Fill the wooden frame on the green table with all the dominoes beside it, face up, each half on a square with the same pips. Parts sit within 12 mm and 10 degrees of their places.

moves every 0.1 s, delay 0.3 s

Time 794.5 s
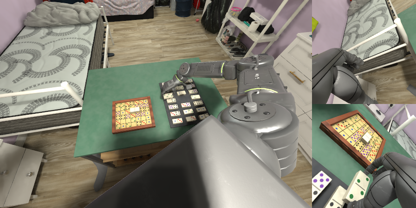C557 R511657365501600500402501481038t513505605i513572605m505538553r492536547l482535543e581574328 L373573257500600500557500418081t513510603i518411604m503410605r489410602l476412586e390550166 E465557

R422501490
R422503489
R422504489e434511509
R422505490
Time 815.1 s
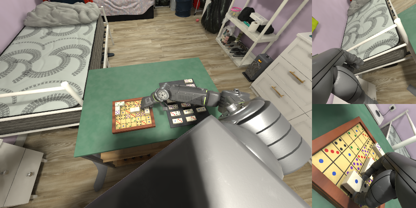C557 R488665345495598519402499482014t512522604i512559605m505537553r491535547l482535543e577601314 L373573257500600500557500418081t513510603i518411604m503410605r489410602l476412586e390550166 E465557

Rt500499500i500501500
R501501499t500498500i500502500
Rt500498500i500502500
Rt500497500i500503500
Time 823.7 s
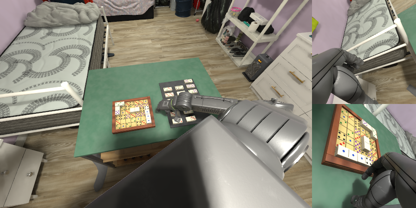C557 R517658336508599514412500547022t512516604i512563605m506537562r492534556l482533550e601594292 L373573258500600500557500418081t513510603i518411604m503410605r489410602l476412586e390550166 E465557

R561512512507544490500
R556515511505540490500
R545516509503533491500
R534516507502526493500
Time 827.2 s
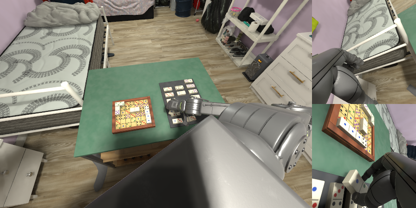C557 R521657339507593537401501517015t513521604i512558605m506538553r491534548l482534543e604584298 L373573258500600500557500418081t513510603i518411604m503410605r489410602l476412586e390550166 E465557

R466499497500457500500
R464499496500456501500
R461499495500455502500
R459500494499454502500
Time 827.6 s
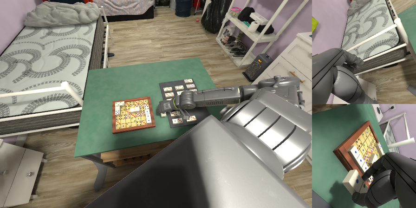C557 R508657337489593535406502466015t513521604i512558605m506538553r491535547l482535543e596579314 L373573258500600500557500418081t513510603i518411604m503410605r489410602l476412586e390550166 E465557

R459500494499454502500
R460501493499455501500
R461502494500456501500
R461503494500456500500
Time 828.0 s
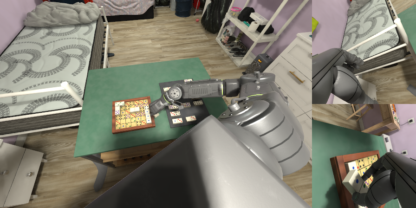C557 R496658335473593526432500427015t513521604i512558605m506538553r491535547l482535543e583588320 L373573257500600500557500418081t513510603i518411604m503410605r489410602l476412586e390550166 E465557

R463505495500458500500e432512516
R466505495500461500500e432500518
R473507496501468500500e441493516
R480507498501476500500e453491511
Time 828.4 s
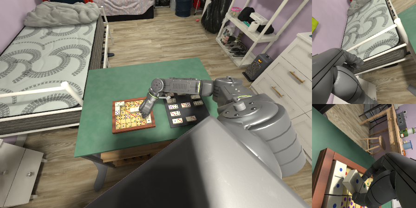C557 R480659332462593505485499401015t513521604i512558605m506538553r491535547l482535543e562596325 L373573257500600500557500418081t513510603i518411604m503410605r489410602l476412586e390550166 E465557

R489505499501486500500e471495506
Re486497502
hold
hold
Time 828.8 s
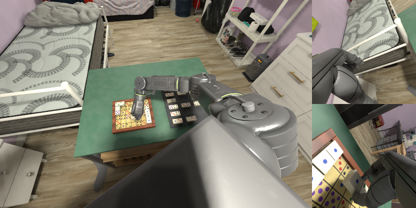C557 R472662331463592493517499401015t513521604i512558605m506538553r491535547l482535543e545594330 L373573257500600500557500418081t513510603i518411604m503410605r489410602l476412586e391551165 E465557

R501500499
hold
hold
R501501499
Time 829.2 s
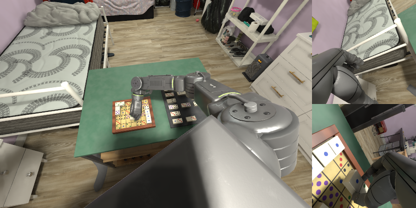C557 R472662331463592493518500402015t513521604i512558605m506538553r491535547l482535543e544593330 L373573257500600500557500418081t513510603i518411604m503410605r489410602l476412586e390551165 E465557

R502504499e497499501
R502510499500499501500e494498502
R502515500t500509498i501491498r500501500e492497502
R501514500t500503500i500497500e492498501
R501509500500500500500t500499500i500501500r500499500e493498501
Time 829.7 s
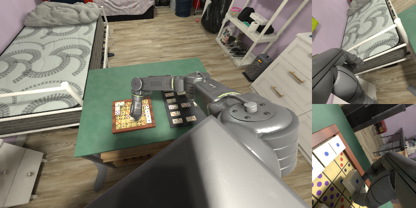C557 R472664331463592493519500402015t513521604i512558605m506538553r491535547l482535543e543593330 L373573257500600500557500418081t513510603i518411604m503410605r489410602l476412586e391551165 E465557

Rt500499500i500501500r500499500
Rt500498500i500502500
Rt500498500i500502500
Rt500498500i500502500
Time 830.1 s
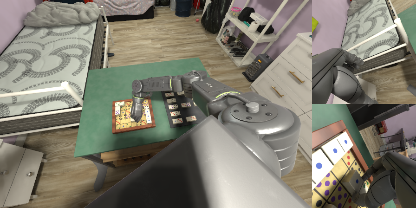C557 R472668331462592492519500402018t512519604i512560605m506538553r492535547l482535543e541592330 L373573257500600500557500418081t513510603i518411604m503410605r489410602l476412586e391551165 E465557

Rm500499503r500500502l500499501
R501497500t500499500i500501500m500500505r500499503l500498504
R501484500t500499500m500500505r500499506l500499503
R503471501500501500500m500500505l501498503e511480511
R512470506500507500500m500499504l501500504e522477512
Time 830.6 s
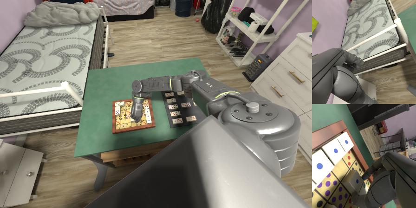C557 R472667331462592492519500402020t512517604i512562605m506537556r492534549l482534544e541592330 L373573257500600500557500418081t513510603i518411604m503410605r489410602l476412586e391551165 E465557

R525479514500514500500t500498500i500502500m500499504r500500502
R541489525500524500500t500492500i500508500m499500502r500500502
R555494534500531500500t500487500i500513500l500500501
R563497539500536500500t500485500i500514500
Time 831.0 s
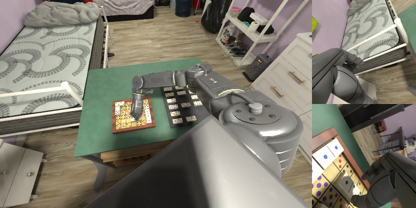C557 R475659333462592495512500401021t512516604i512563605m506537561r492534554l482533549e548586334 L373573257500600500557500418081t513510603i518411604m503410605r489410602l476412586e391551165 E465557

R565499541500538500500e561484486
R565501541500539500500e554481485
R564503541500538500500
R564505541500538500500
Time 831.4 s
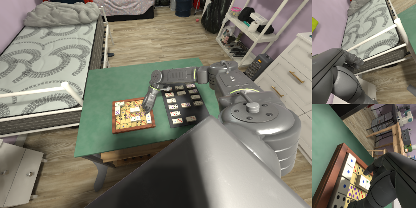C557 R497658348464592513467500406045t512500604i512578606m505537562r492533555l482533550e570581331 L373573257500600500557500418081t513510603i518411604m503410605r489410602l476412586e390551165 E465557

R564506541500538500500
R564506542500539500500
R563507541500538500500
R560509540500536499500
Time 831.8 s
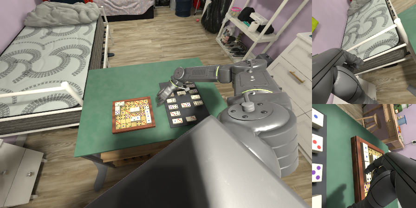C557 R519659363473593527428500430046t512499604i512579606m505537562r492533555l482533550e585576325 L373573257500600500557500418081t513510603i518411604m503410605r489410602l476412586e390551166 E465557

R555512536500533499500
R545514530501527499500
R534513522501521500500
R520509513501513500500
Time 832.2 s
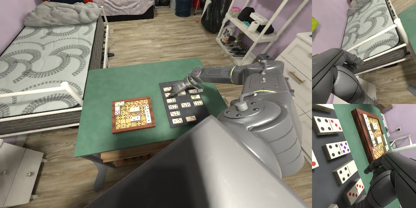C557 R540663377487593535406500467046t512499604i512579606m505537562r492533555l482533550e591575321 L373573257500600500557500418081t513510603i518411604m503410605r489410602l476412586e390550166 E465557

hold
hold
hold
hold
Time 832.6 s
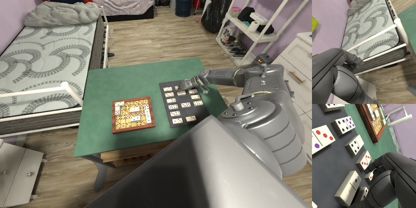C557 R547666382493593537402500481046t512499604i512579606m505537562r492533555l482533550e591577319 L373573257500600500557500418081t513510603i518411604m503410605r489410602l476412586e390550166 E465557

hold
hold
hold
R499499498
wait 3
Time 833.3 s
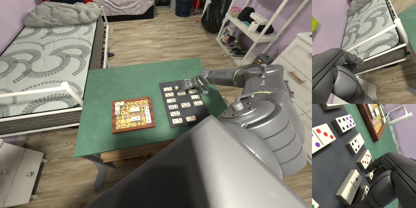C557 R547666382493593537402500481046t512499604i512579606m505537562r492533555l482533550e591577319 L373573257500600500557500418081t513510603i518411604m503410605r489410602l476412586e390550166 E465557

R500507499500499500500
R500513499t500503500i500498500e494515498
R500514499t500505500i500496500e494517496
R500509499t500505500
R500504499t500505500i500496500
